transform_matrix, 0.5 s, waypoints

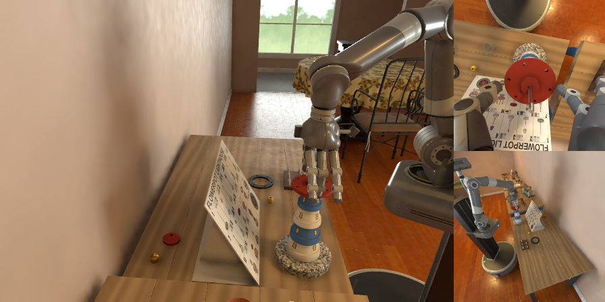R 328 379 290, 2 1 -100, -57 82 0, 111, tips 0 -68 176, 30 123 158, 0 66 178, -30 124 157. Base. Camera 72 1185 759, 50 -75 -43, -83 -56 1
matrix: -0.818 -0.575 0.016 0.328 -0.574 0.818 0.014 0.379 -0.021 0.002 -1.000 0.290; gripper: 0.111; thumb: 0.000 -0.068 0.176; index: 0.030 0.123 0.158; middle: 0.000 0.066 0.178; ring: -0.030 0.124 0.157
base: 0.000 0.000 0.000

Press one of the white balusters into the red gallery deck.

matrix: -0.818 -0.575 0.016 0.328 -0.574 0.818 0.013 0.380 -0.021 0.002 -1.000 0.319; gripper: 0.109; thumb: 0.000 -0.067 0.175; index: 0.030 0.124 0.157; middle: 0.000 0.065 0.178
